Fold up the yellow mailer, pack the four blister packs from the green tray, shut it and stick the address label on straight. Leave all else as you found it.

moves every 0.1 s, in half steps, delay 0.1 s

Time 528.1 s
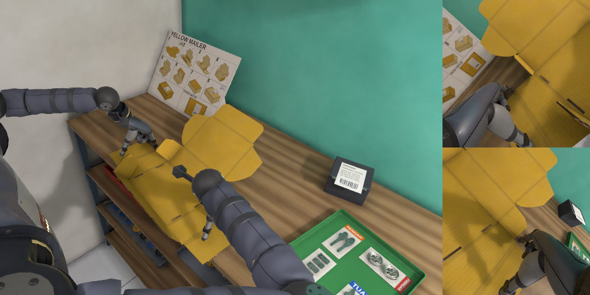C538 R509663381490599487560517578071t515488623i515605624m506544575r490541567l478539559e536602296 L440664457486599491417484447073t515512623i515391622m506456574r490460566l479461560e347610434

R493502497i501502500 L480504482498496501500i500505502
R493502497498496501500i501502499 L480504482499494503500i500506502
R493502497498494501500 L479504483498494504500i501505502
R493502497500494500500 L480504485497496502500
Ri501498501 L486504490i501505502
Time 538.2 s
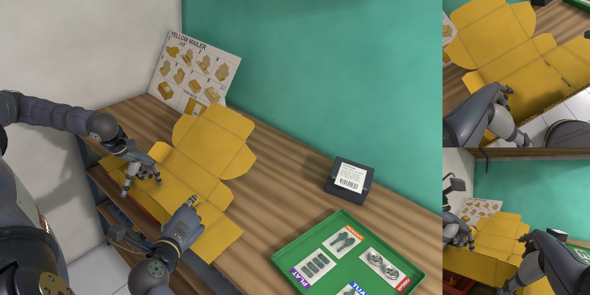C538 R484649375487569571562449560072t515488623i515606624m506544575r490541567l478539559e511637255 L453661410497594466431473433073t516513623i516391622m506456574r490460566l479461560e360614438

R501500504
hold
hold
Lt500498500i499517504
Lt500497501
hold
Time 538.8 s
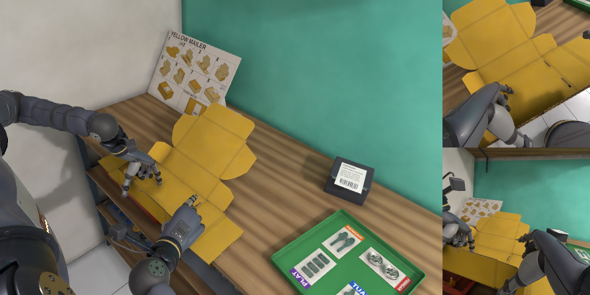C538 R484649376487569571562449560072t515488623i515606624m506544575r490541567l478539559e511637255 L453661411498594466431474433070t515510623i516392622m506456574r490460566l479461560e360614438

hold
Li499517505
hold
hold
hold
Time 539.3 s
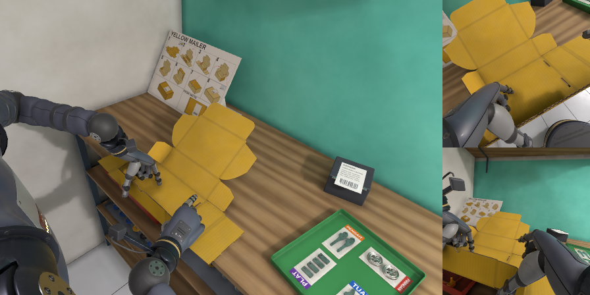C538 R484649376487569571562449560072t515488623i515606624m506544575r490541567l478539559e511637255 L453661410497594466431474433069t515508624i515391623m506456574r490460566l479461560e360614438

hold
Lt500500499
hold
Lt500499500
Li499517504
Li498517504
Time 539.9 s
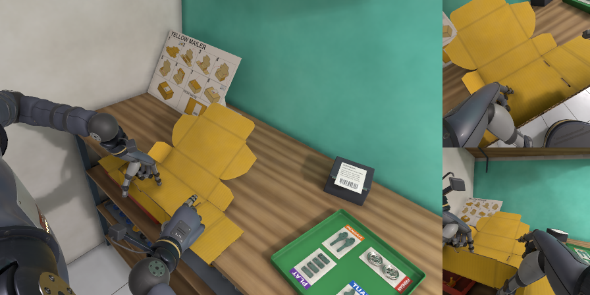C538 R484649376487569571562449560072t515488623i515606624m506544575r490541567l478539559e511637255 L453661410497594466431474433070t516509623i515392623m506456574r490460566l479461560e360614438

hold
hold
hold
hold
hold
hold
hold
hold
hold
hold
Li499517504
hold
hold
hold
hold
hold
Li500518505
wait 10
Li499517504
hold
hold
hold
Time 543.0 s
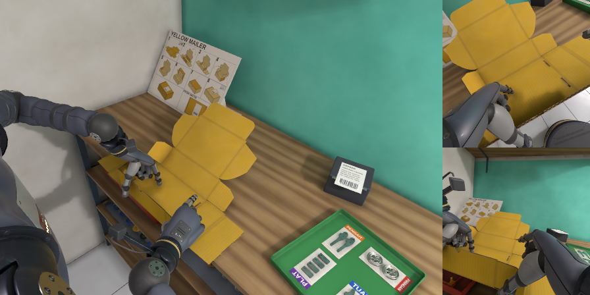C538 R484649376487569571562449560072t515488623i515606624m506544575r490541567l478539559e511637255 L453661410497594466431474433069t516508623i515391622m506456574r490460566l479461560e360614438

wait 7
Lt499499500
hold
hold
hold
hold
Lt500499501
hold
hold
Li498518504
Lt500499500
hold
hold
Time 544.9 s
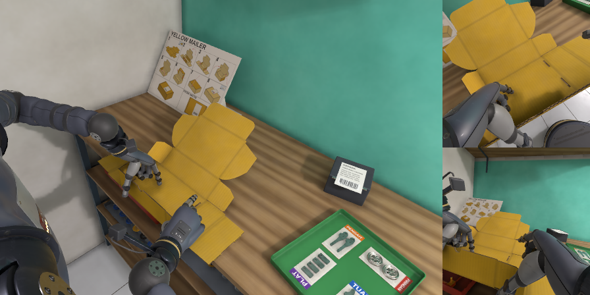C538 R484649376487569571562449560072t515488623i515606624m506544575r490541567l478539559e511637255 L453661410498594466431474433069t515508623i515392622m506456574r490460566l479461560e360614438

hold
hold
hold
Li499517505
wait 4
Lt501500500
hold
hold
Li500518505
hold
hold
Lt499500500
hold
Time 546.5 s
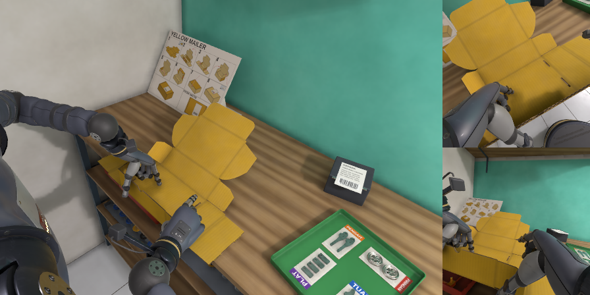C538 R484649376487569571562449560072t515488623i515606624m506544575r490541567l478539559e511637255 L453661410497594466431474433069t516508623i516392623m506456574r490460566l479461560e360614438

hold
Lt499499500
hold
Li499518505
hold
Li499518505
Li499518504
Li499518504
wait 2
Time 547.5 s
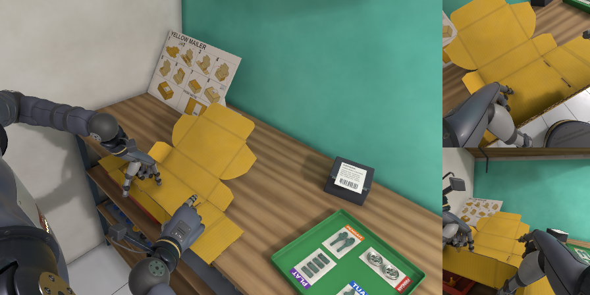C538 R484649376487569571562449560072t515488623i515606624m506544575r490541567l478539559e511637255 L453661411498594466431474433068t515508623i515393623m506456574r490460566l479461560e360614438

hold
Li499517504
hold
Li499516504
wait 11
Lt501500500
hold
hold
Lt500499500
hold
hold
hold
Lt499499500
hold
hold
hold
R523500516500494500500
R545498530500490500500
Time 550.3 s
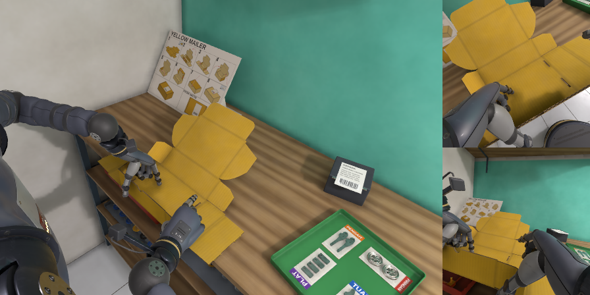C538 R484649376487569571562449560072t515488623i515606624m506544575r490541567l478539559e511637255 L453661410497594466431474433068t516507623i515392623m506456574r490460566l479461560e360614438

R551498540498492501500
R542496547e529486536
R526496555e519498550
R509496559t499503501e509508559
R492492559e501516562
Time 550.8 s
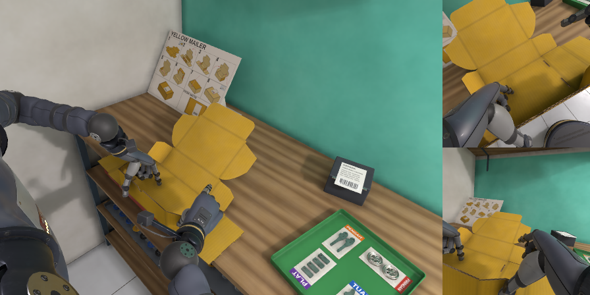C538 R494648386483569570559450563075t516485622i515606624m506544575r490541567l478539559e519633263 L453661410497594466431474433068t515507623i515392623m506456574r490460566l479461560e360614438

R474488554t499505502e495520564
R460488544e487522560
R449490532t502504501e481524550
R444494517e476526536
R451496502e477522520
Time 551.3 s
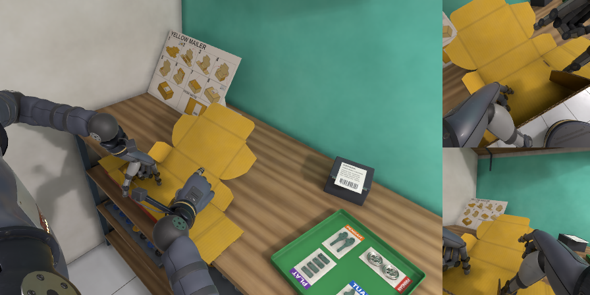C538 R485645399484569570559450563069t513490623i515606624m506544575r490541567l478539559e515639280 L453661410497594466431474433068t515507623i515392623m506456574r490460566l479461560e360614438

R505492489t503499500e505494489
R563488479t503497500e534464457
R585488454e540448424
R571494434498500504500t500498500e532446413 Lt500499501
R547498451489500512500t499499500
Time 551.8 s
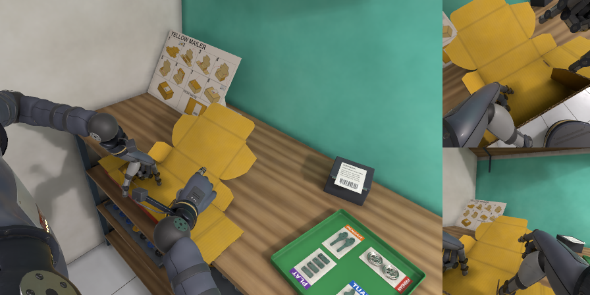C538 R492643394484569570559450563071t516489623i515606624m506544575r490541567l478539559e520633272 L453661410497594466431474433068t516508623i515392623m506456574r490460566l479461560e360614438

R529500482480500521500
R522500500474500525500
R520502501473500528500
R521502498473500528500 Lt500499500
R521502498475500527500
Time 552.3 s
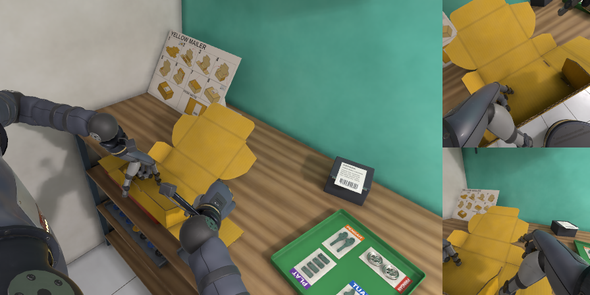C538 R500643386470576558566473570072t515488623i515606624m506544575r490541567l478539559e528620267 L453661410497594466431474433068t516508624i515392623m506456574r490460566l479461560e360614438

R521504498474500525500 Lt500500499
R521504498472500526500e523454516
R521504498473500528500e521456517
R521502498473500528500
R521504498473500528500
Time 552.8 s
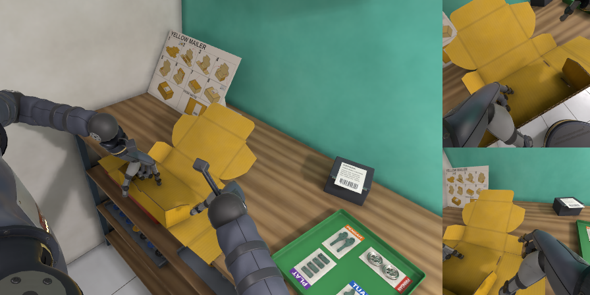C538 R505644384451578539569508572072t515488623i515606624m506544575r490541567l478539559e535609270 L453661410497594466431474433068t516508623i515392623m506456574r490460566l479461560e360614438

R519504499475498527500
R519504499475498527500
R522506500475500527500
R524514507477500523500
R528528520481500518500
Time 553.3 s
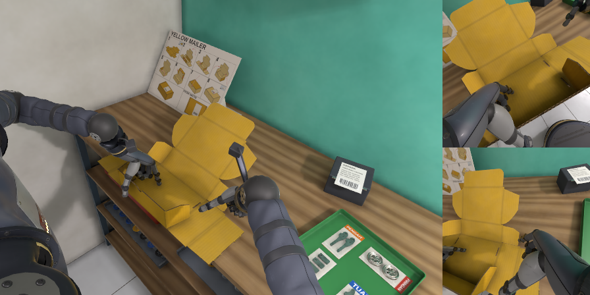C538 R509645383431570521562542566072t515488623i515606624m506544575r490541567l478539559e537604276 L453661410497594466431474433068t516508623i515392623m506456574r490460566l479461560e360614438

R535546537490500510500
R535558551
R504542555
R469518550
R454498536e495500532
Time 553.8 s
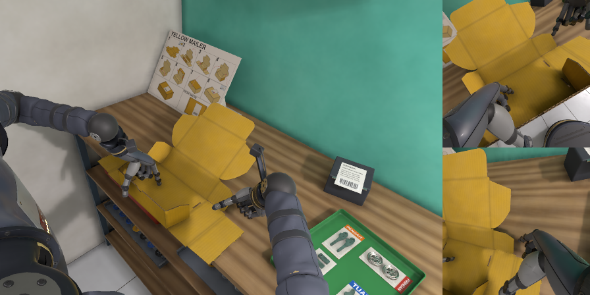C538 R514655394425565515558553562072t515488623i515606624m506544575r490541567l478539559e535609291 L453661410497594466431474433068t516508623i515392623m506456574r490460566l479461560e360614438

R458486519e501490519
R461472495
R459462479
R450460481i500498501
R444466492 Li500517504
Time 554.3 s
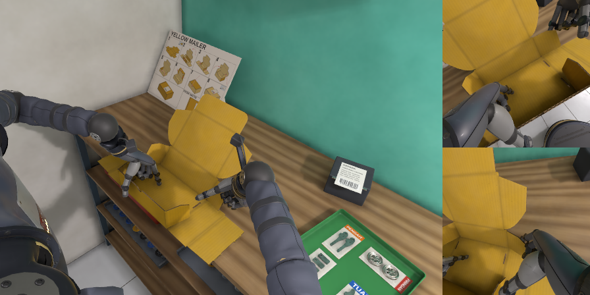C538 R504650395426565515559552562072t515488623i515607623m506544574r490541567l478539559e535607291 L453661410497594466431474433068t516508623i515392623m506456574r490460566l479461560e360614438

R441478513
R442488532
R450502547i502497501
R463510545
R495504506
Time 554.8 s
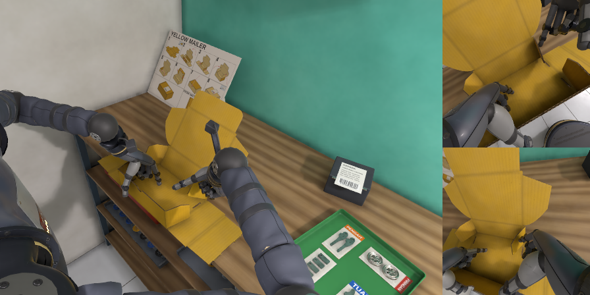C538 R488645400426565515559552562071t515488623i515604624m506544575r490541567l478539559e533607301 L453661410498594466431474433068t516508623i515392623m506456574r490460566l479461560e360614438

R526490463e514488457
R544486441e520482433
R549488440i500501500e516484431 Lt499500500
R551492443i500502500
R548496450i499501500
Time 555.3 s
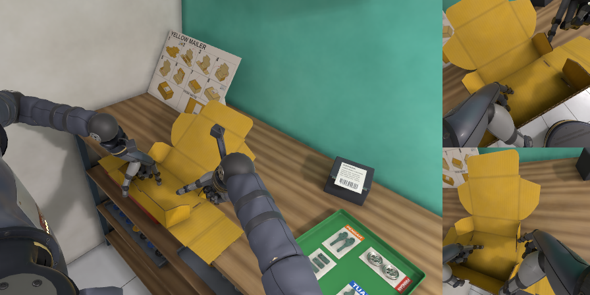C538 R495643391426565516559552562071t515488623i516604624m506544575r490541567l478539559e537604290 L453661410497594466431474433068t516508623i515392623m506456574r490460566l479461560e360614438

R531500471
R512500492
hold
hold
R501502502
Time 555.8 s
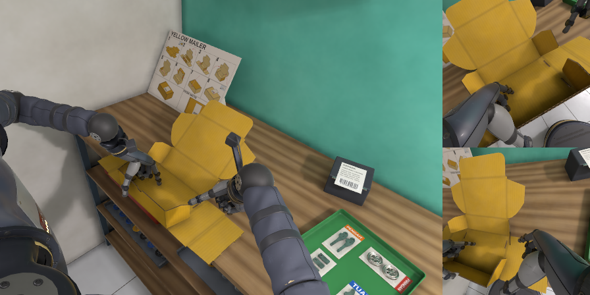C538 R502642384426565515558552562072t515488623i515605624m506544575r490541567l478539559e537603281 L453661410498594466431474433069t515508623i515392623m506456574r490460566l479461560e360614438

hold
hold
hold
hold
hold
hold
hold
hold
hold
hold
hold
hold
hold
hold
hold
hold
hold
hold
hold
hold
Li499517504
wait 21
Lt500500501
hold
hold
Lt501498500
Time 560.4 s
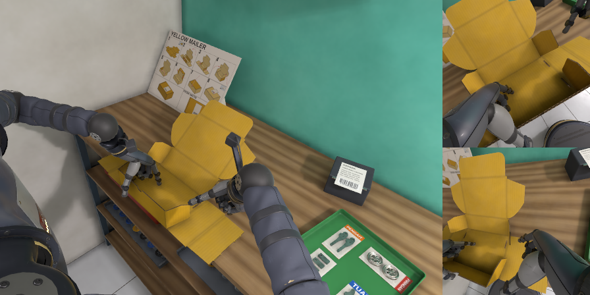C538 R502642383426565515558552562072t515488623i515605624m506544575r490541567l478539559e537603281 L453661410497594466431474433070t515510623i515392623m506456574r490460566l479461560e360614438

hold
hold
Lt500499500
hold
hold
hold
Lt499500500
hold
hold
hold
hold
hold
hold
hold
hold
hold
Lt500499500
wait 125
Re491528501
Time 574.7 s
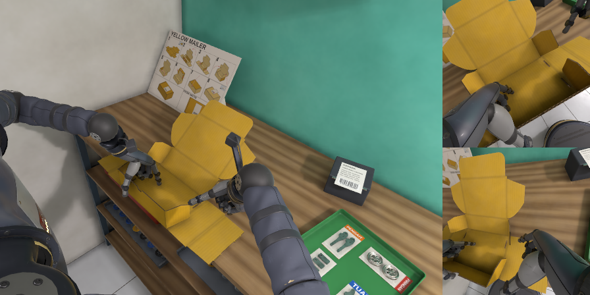C538 R502642383426565515558552562072t515488623i515605624m506544575r490541567l478539559e537603281 L453661410498594466431474433068t516508623i515392623m506456574r490460566l479461560e360614438

R499500503e481556504
Re473570506
Re468570510
Re463570513
Re459568518
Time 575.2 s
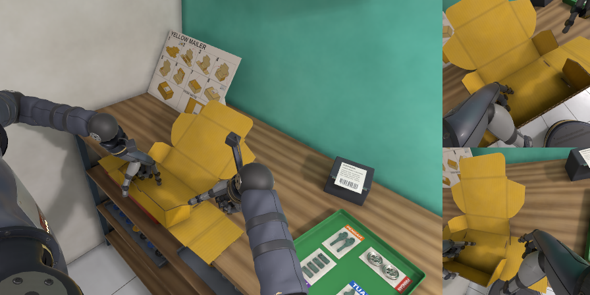C538 R502642384426565515558552562072t515488623i515605624m506544575r490541567l478539559e532616282 L453661410498594466431474433068t516508623i515392623m506456574r490460566l479461560e360614438

Re454568522
Re450566527
Re445562530
Re443558534
Re439554539
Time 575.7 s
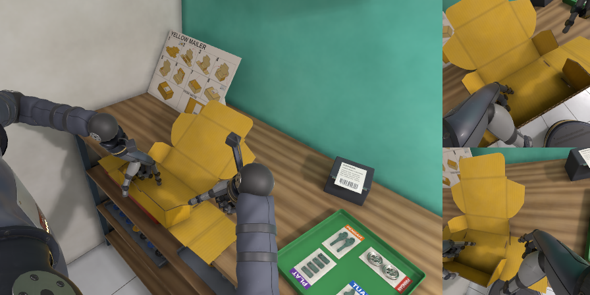C538 R502642384426565515558552562072t515488623i515605624m506544575r490541567l478539559e516637290 L453661410497594466431474433068t516508623i515392623m506456574r490460566l479461560e360614438

Re436550544
Re435542547
R501502502e453526534
hold
hold
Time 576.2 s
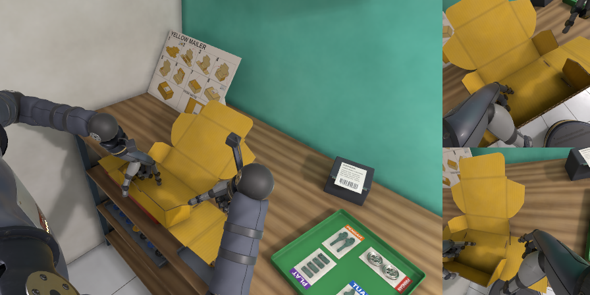C538 R502642383426565515558552562072t515488623i515605624m506544575r490541567l478539559e503646299 L453661410498594466431474433068t516508623i515392623m506456574r490460566l479461560e360614438

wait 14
Li500516504
hold
hold
hold
hold
hold
hold
hold
hold
hold
hold
hold
hold
hold
Li499517504
hold
hold
hold
hold
hold
hold
hold
hold
hold
hold
hold
hold
hold
Lt501500500
hold
hold
hold
hold
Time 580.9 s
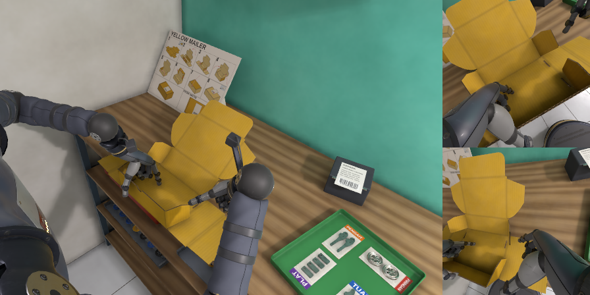C538 R502642384426565515558552562072t515488623i515605624m506544575r490541567l478539559e503646299 L453661410498594466431474433068t517508623i515392623m506456574r490460566l479461560e360614438

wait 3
Lt499500500
hold
R502502499502504496500e504500488
R505502489510510486500e511502456
R508502480516516477500e506508438 Li499516504
R509502474518518473500
R509504477518518473500
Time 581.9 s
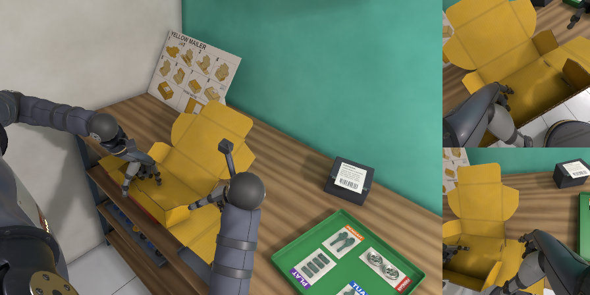C538 R504643380438573529571536560072t515488623i515605624m506544575r490541567l478539559e504648288 L453661410497594466431474433069t516508622i515392623m506456574r490460566l479461560e360614438

R508504480518518473500
R508506480517518472500
R509506477517518472500
R509506477518518473500e448524448
R508506480518518473500e440524451
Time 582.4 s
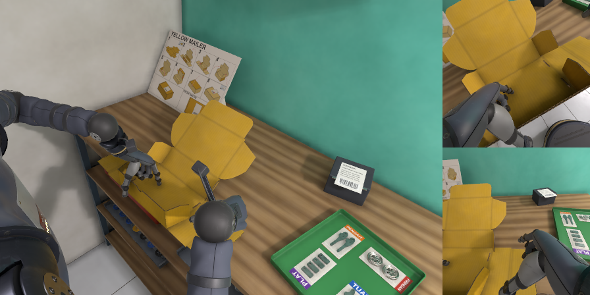C538 R507644375463579548585509551072t515488623i515605624m506544575r490541567l478539559e498652276 L453661410497594466431474433069t516508622i515392623m506456574r490460566l479461560e360614438

R508506480517518472500
R508508480517518472500
R507508478518518473500
R507508478518518473500
R510510479518518473500
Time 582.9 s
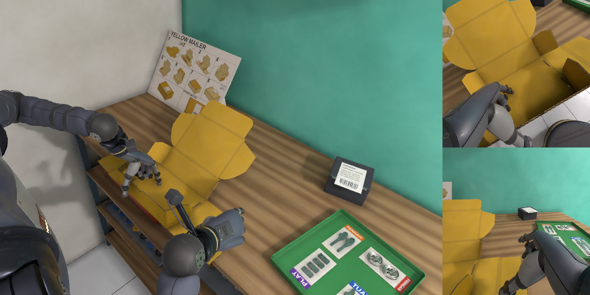C538 R510645369493575565591478535072t515488623i515605624m506544575r490541567l478539559e482656262 L453661410497594466431474433069t516508622i515392623m506456574r490460566l479461560e360614438

R513514477516518474500
R523522467513514479500
R540538449
R548552443502502496500e501466424
R538560460
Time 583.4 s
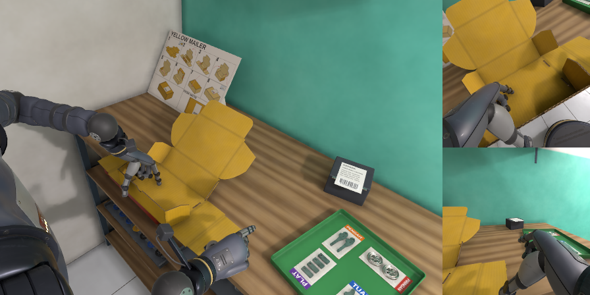C538 R519653358513567573589460522072t515488623i515605624m506544575r490541567l478539559e467652243 L453661410497594466431474433069t516508622i515392623m506456574r490460566l479461560e360614438

R519560482
R501560502
R486550515
R473528528
R471500532
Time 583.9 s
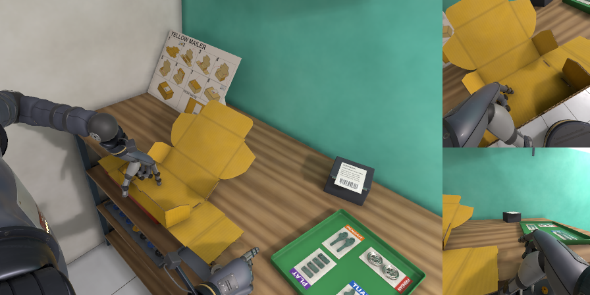C538 R519666357513567573589459522072t515488623i515605624m506544575r490541567l478539559e461652242 L453661410497594466431474433069t516508622i515392623m506456574r490460566l479461560e360614438

R481466522
R489444520502498503500
R493438524505496511500t509498501e548502513 Lt501500500
R495442532508494519500t511498501e561502519
R498450536510490525500t509499501
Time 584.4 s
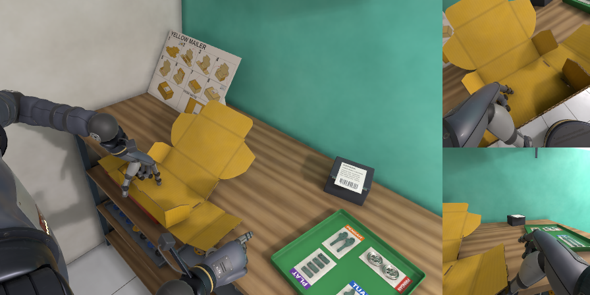C538 R515655362507566575590463524072t513487623i515605624m506544575r490541567l478539559e464654246 L453661410497594466431474433069t516508622i515392623m506456574r490460566l479461560e360614438

R499462534509486528500t506500501
R498478533508480529500
R499488534506478530500
R498492536506478530500t501501501
R498494536506478530500 Lt499499500
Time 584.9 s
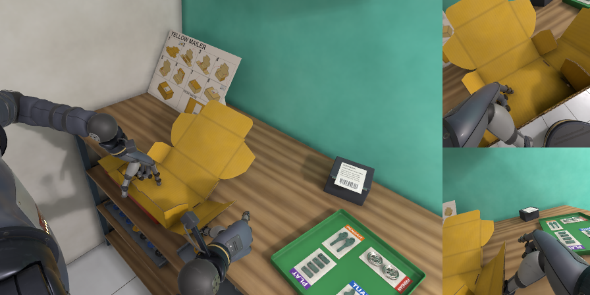C538 R513647372478559578592485537073t518486623i515605624m506544575r490541567l478539559e483652251 L453661410497594466431474433070t517509622i515391622m506456574r490460566l479461560e360614438

R498496536506478530500t500502501
R496498537504480531500
R495502539499482534500t500502501
R494506541497486534500
R494508541495486535500 Li500517504
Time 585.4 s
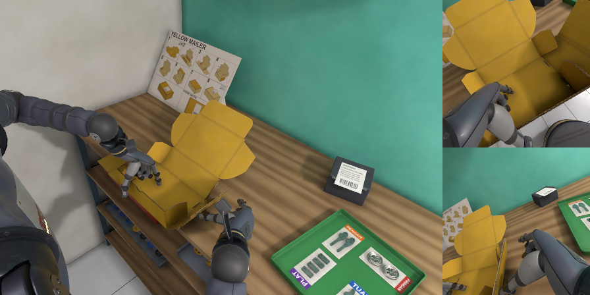C538 R511646381449545573584510553072t516488623i515605624m506544575r490541567l478539559e499646256 L453661410497594466431474433069t516508622i515392623m506456574r490460566l479461560e360614438

R491510540495486535500
R494510541495488535500t501501500
R495512542495488535500
R502518545493490536500
R507524549490492536500
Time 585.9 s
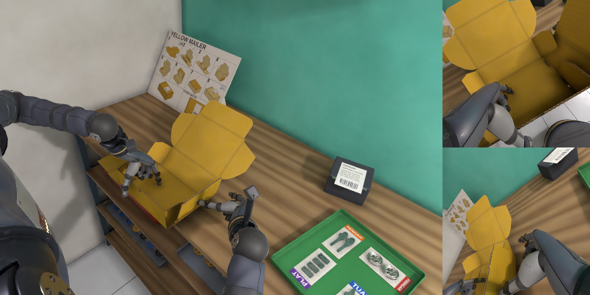C538 R508649392426525563567541562072t515488623i515605624m506544575r490541567l478539559e507645271 L453661410497594466431474433069t516508622i515392623m506456574r490460566l479461560e360614438

R509526549490494536500
R504524548492492534500
R496520544497488531500
R488514540505484528500
R482508534510482525500
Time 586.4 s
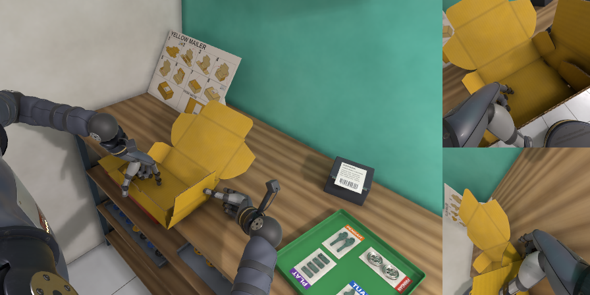C538 R508653403416505555546560565072t515487623i515605624m506544575r490541567l478539559e508645284 L453661410497594466431474433069t516509622i515392623m506456574r490460566l479461560e360614438

R474498522513486515500t500501501
R470480501512494499500 Lt499499500
R464468483511502488500t500501500 Li500516504
R459472472511508480500
R456482472511512478500
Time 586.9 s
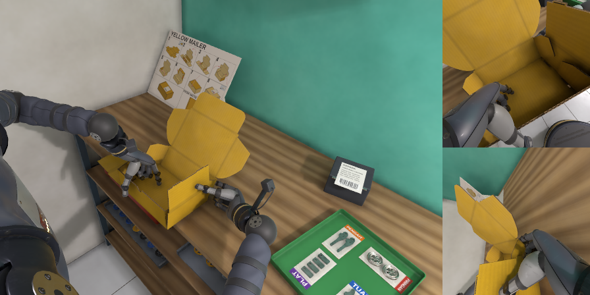C538 R500649403413497549540554575072t516489623i515607623m506544575r490541567l478539559e504648288 L453661410497594466431474433068t516508622i515393623m506456574r490460566l479461560e360614438

R460490477506516481500i501498501
R465496488501520484500
R471502500497526485500t500499499
R476508507499528484500t499501500i500496502
R477510509504526481500t499502500
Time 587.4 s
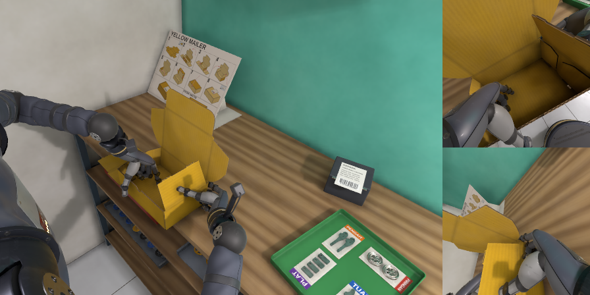C538 R492647400424510564561543566072t517489623i516608623m506544575r490541567l478539559e499651276 L453661410497594466431474433068t515508622i515394623m506456574r490460566l479461560e360614438

R478514507511518478500t499504501i500495502e460518488
R485520506520502476500t497504501e499500481
R489524502524490479500i500494503e532482480 Lt501500501
R495528503523488480500t493502500e543474485
R499528503516492482500t492501500i500494502
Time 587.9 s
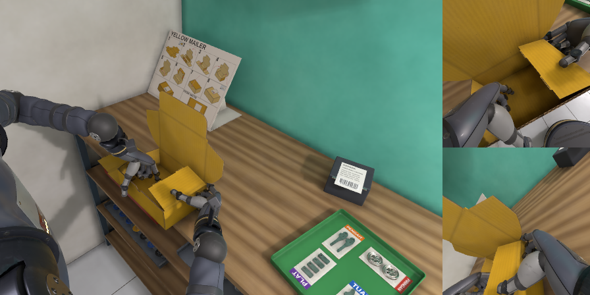C538 R489650401430512570571520568068t521492624i516606623m506544575r490541567l478539559e495652272 L453661410497594466431474433069t515509622i515394623m506456574r490460566l479461560e360614438

R500522500509496489500t490500499 Lt502498500
R500516500t488501499
Rt485501499
Rt484501499
Rt483501499
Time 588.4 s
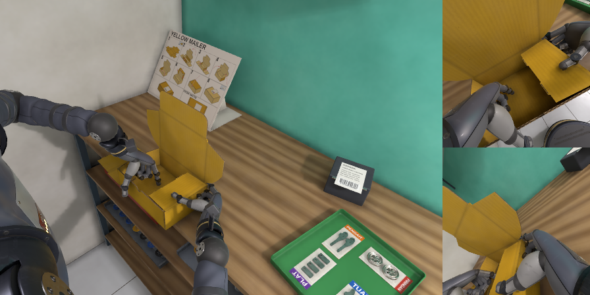C538 R490652401429512570571511570067t524492623i516605624m506544575r490541567l478539559e501649271 L453661410497594466431474433068t516508622i515394623m506456574r490460566l479461560e360614438

Rt481502499
Rt480502499i499497501
Rt479503499
Rt478503499
Rt478504498i500496501
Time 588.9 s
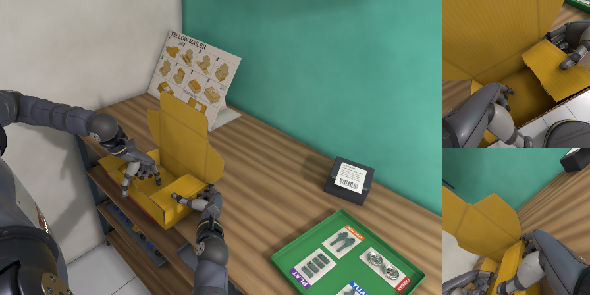C538 R490651401429512570571512570069t521491623i515606623m506544575r490541567l478539559e500649271 L453661410497594466431474433068t516508622i515394623m506456574r490460566l479461560e360614438

Rt477504498m500499500
hold
Rt477505498i500495501
Rt478506498
Rt481506498
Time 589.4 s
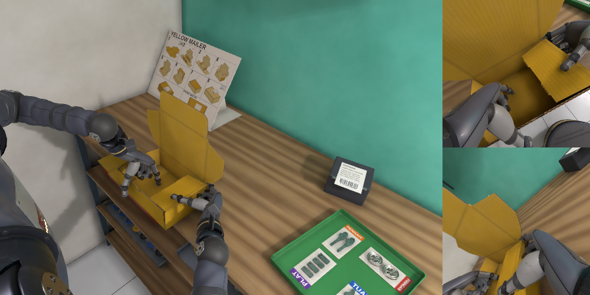C538 R490651401430512570571512569071t518488623i515606623m506543575r490541567l478539559e500650271 L453661410498594466431474433068t516508622i515394623m506456574r490460566l479461560e360614438

Rt483507499m500501500
Rt486506499
Rt484506499
Rt489505500i500495502
Rt490505500
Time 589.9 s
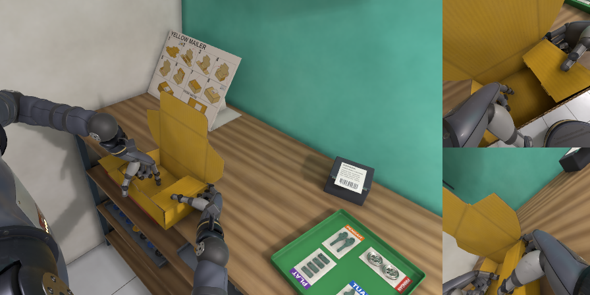C538 R490652401430512570571512569072t519488623i515606624m506544575r490541567l478539559e500650271 L453661410498594466431474433068t516508622i515394623m506456574r490460566l479461560e360614438

Rt488505500
R496514501501498497500
Rt489504500
R494514502t490504500
Rt492503500
hold
